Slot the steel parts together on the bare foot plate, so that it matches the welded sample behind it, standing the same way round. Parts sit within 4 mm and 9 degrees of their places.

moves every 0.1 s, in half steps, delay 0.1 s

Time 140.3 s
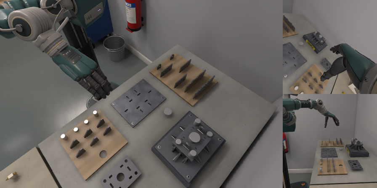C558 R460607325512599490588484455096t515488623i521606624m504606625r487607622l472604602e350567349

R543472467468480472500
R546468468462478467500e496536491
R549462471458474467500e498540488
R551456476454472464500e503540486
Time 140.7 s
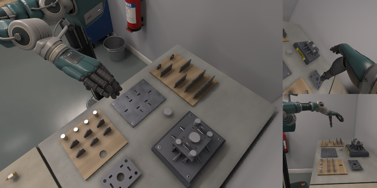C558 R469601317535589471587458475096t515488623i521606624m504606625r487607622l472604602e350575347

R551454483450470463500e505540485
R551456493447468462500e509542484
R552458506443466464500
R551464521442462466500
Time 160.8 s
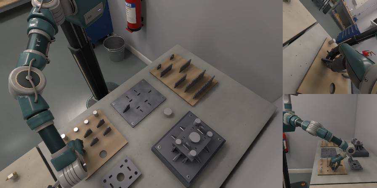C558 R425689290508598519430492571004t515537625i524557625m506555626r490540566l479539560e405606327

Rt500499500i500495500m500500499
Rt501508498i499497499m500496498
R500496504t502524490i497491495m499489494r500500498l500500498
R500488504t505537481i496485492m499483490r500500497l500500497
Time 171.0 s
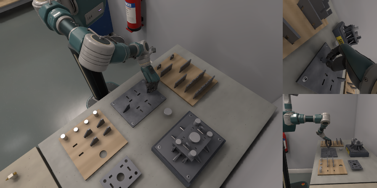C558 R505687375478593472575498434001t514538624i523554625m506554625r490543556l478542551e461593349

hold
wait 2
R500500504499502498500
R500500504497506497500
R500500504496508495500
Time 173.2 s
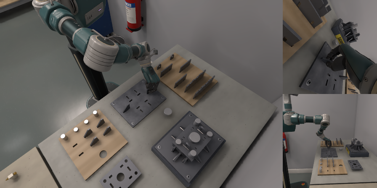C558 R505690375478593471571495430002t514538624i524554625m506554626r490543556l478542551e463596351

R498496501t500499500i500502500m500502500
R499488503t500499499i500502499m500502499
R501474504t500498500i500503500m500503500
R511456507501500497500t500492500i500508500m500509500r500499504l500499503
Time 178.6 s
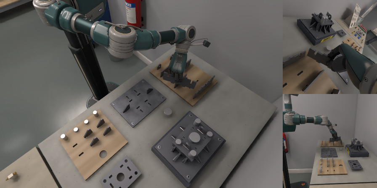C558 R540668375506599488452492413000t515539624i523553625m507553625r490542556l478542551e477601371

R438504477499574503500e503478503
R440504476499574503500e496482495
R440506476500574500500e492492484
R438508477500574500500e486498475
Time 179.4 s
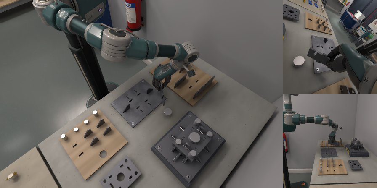C558 R515672365492599488400492495000t515539624i523553625m507553625r490542556l478542551e471599360

R439516474500574500500e455508444
R440516476500572500500e451504444
R444516476500570500500e445508444
R447516479501566502500e440510448
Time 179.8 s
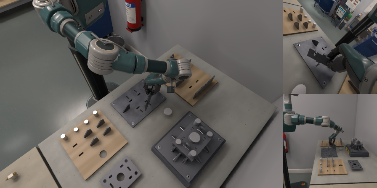C558 R503677360488599493411492544000t515539624i523553625m507553625r490542556l478542551e460600348

R454518481501556502500
R465516486500544500500
R476514492500528500500
R484510497500518500500
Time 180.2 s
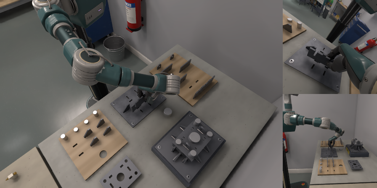C558 R496681356486599497429492570000t515539624i523553625m507553625r490542556l478542551e450602341

R492506501
hold
hold
hold
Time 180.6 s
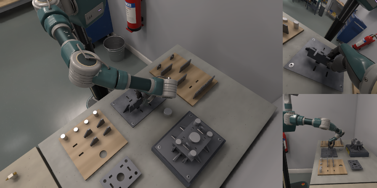C558 R495682356485599498432492573000t515539624i523553625m507553625r490542556l478542551e449603340

R501498502
R503502501502500499500
R501506502
R499504503
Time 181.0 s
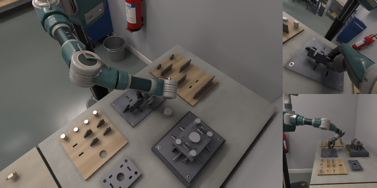C558 R495683356485599499432491573000t515539624i523553625m507553625r490542556l478542551e449604340

R497502503
R498500505
R498502505
R499504503
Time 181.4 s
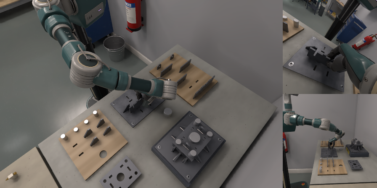C558 R495684356486599499432491573000t515539624i523553625m507553625r490542556l478542551e449605341

R501506502
R501506502
R499504503
hold
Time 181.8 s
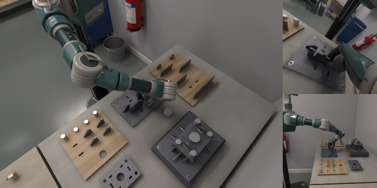C558 R495686356485599499432491573000t515539624i523553625m507553625r490542556l478542551e450606341

hold
R499502503t502514495i499494498m499493497
R499500503t501500500i500499500m500499500
R499498503t500499500i500501500m500501500
R499496503t500499500i500502500m500502500
R499486503t500499499m500502499
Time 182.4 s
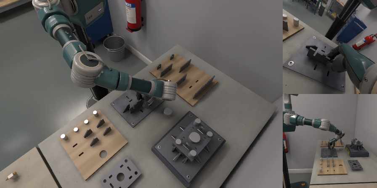C558 R495685356486599499432491573004t515536624i524555625m507555626r490542556l478542551e450605341

R499474503t500498500i500503500m500502500
R504454505500496500500t500492500i500508500m500510500r500500503l500499503
R511442507500486500500t500491501i500510500m499511500r500499504
R530448512500466500500i500508500r500497505l501498506
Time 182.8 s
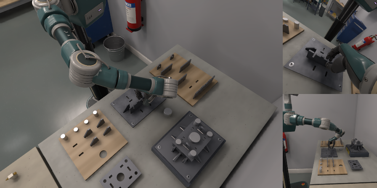C558 R496678356486599498429491570019t515529624i524563625m507564625r490542559l478541553e450601340

R548470520500448500500r500499505l501499503
R562484523500436500500i500502500r500500504
R565488525498430501500r500501503l500500502
R564490523497428499500r500500502
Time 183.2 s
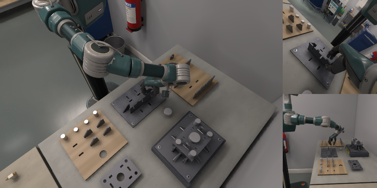C558 R508673359487599493407491536025t515526625i524567625m506567625r490541564l479540557e464600352

R562492522497428499500r500500502
R562492522499430498500l500500502
R562492522499430498500
R564494521499430498500
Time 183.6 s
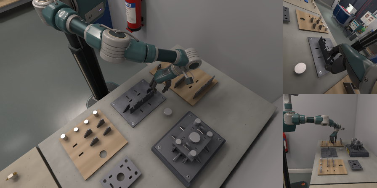C558 R521671363493599488401491487026t515526625i524567625m506567625r490541566l478540559e474598365

R564496521497428499500
R564496521497428499500e523508545
R563496519499428498500e515520528
R562498517499430498500e507524519
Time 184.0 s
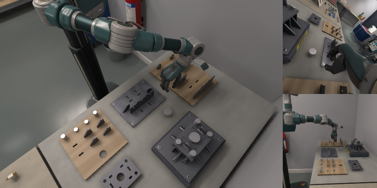C558 R534670366499599486419491442026t515526625i524567625m506567625r490541566l478540559e479599374

R562498517499430498500e502526512
R563498519499428498500e500530504
R563498519499428498500e495528498
R564500516499428498500e494528496
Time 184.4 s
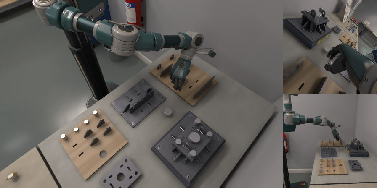C558 R548670370506599487457491410026t515526625i524567625m506567625r490541566l478540559e479604375

R566500516501430497500e488530492
R566502516501430497500e490524491
R566500516501428497500e494512489
R566500516499428498500
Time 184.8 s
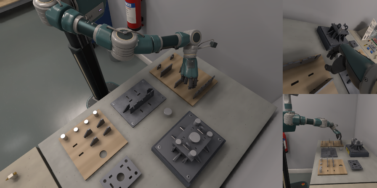C558 R561670373510599492505491400026t515526625i524567625m506567625r490541566l478540559e478608374

R564502516501430497500
R562504517501432497500
R559506514501436497500
R549508511501446497500
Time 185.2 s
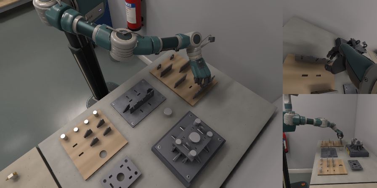C558 R574671376512599497549492414026t515526625i524567625m506567625r490541566l478540559e478607373

R538510511503458497500e500516504
R524510508503472497500e498524505
R513510506501484497500e498524507
R505506502499492498500
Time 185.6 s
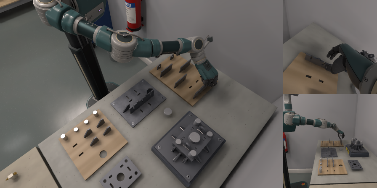C558 R580673377513599501567492426026t515526625i524567625m506567625r490541566l478540559e477609374

hold
hold
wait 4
R500510504t500506500i500495500m500495500
R500524504502500499500
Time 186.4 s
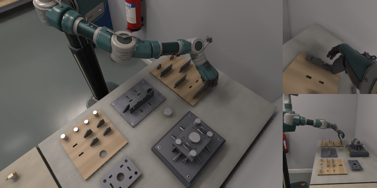C558 R581673377513599501568492427025t515527625i524567625m506567625r490541566l478540559e477611374

R498542505t500506500i500495500m500495500
R496550501t500505500i500495500m500495500
R497546503t500505500i500495500m500495500
R497532503t500505500i500495500m500495500
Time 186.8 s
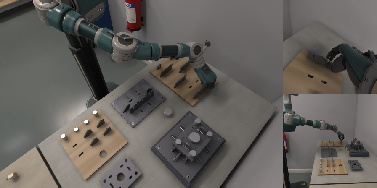C558 R581682378514599502568492427010t515534625i524560626m506559625r490541566l478540559e478616377

R499516503t500505500i500495500m500495500
Rt500505500i500494500m500495500
Rt500500499i500494500m500499500
Rt501512495i498495497m500495497r499500500l501500499
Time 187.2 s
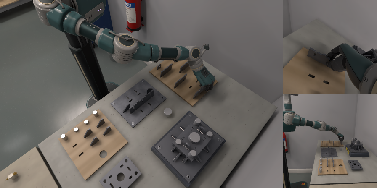C558 R581684378514599502568492427003t515537625i525555626m506555626r490541565l478540559e478617379

Rt503523490i497491495m499490494r500500497l501500498
R497500503t504531485i496487493m499487492l501500497
R497492503t504530486m499488493r500500497
R496482501r500500497l500500498
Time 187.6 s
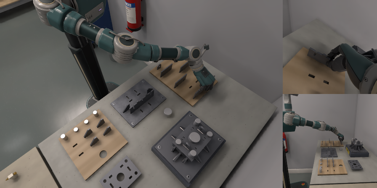C558 R581685378513599502568492428000t515539624i523554625m508553624r490541562l479540557e478617378

R492466501499506498500l500500498
R483454500499514498500r500500497l500501498
R466446500500530500500
R448450498501546502500r500501497l500501498
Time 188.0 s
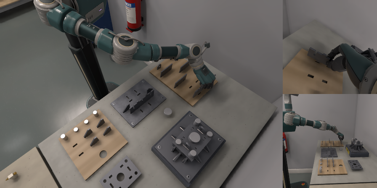C558 R579679378514599501564492423000t515539624i523554625m509554624r490541559l479540554e477613374

R434452495500560500500
R426460496500570500500
R421462494499574503500r499501499l500501498
R419466496500574504500e504502509
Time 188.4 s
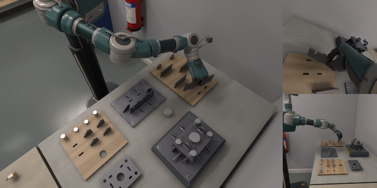C558 R566671376514599495526491404000t515539624i523554625m509554624r490541557l478541553e476609371

R419470496501574502500e507498508
R419474496501576502500e509478507
R421474494501576502500e513464506
R421476496501576502500e510460503
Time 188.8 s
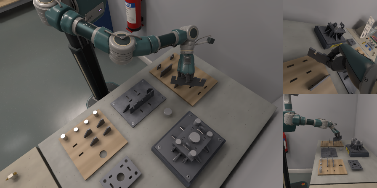C558 R550666374510599489475492403000t515539624i523554625m509554624r490542556l478542551e477606371

R421480496501574502500e502466495
R421480496499574503500i498488495m496487493r500501499e499460492
R421482494501576504500e498452488
R421484494501576502500e493450481
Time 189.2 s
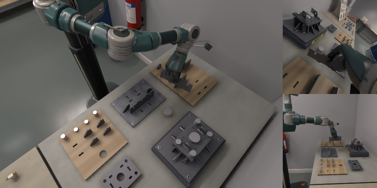C558 R536663373505599486436492424000t515540624i523554625m506554625r490542556l478542551e476601369

R421488494501576502500i498487494m503490495e484462470
R421490494501576502500
R421494494503576501500
R421498494503576501500t502528487m500488494
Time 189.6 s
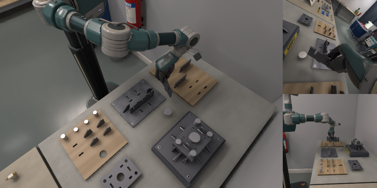C558 R518661371496599486404492472000t516540624i525554625m505554625r490543555l478542551e470594359

R421502494501576502500
R420508492501576502500
R422516493501576502500
R422524493503576501500
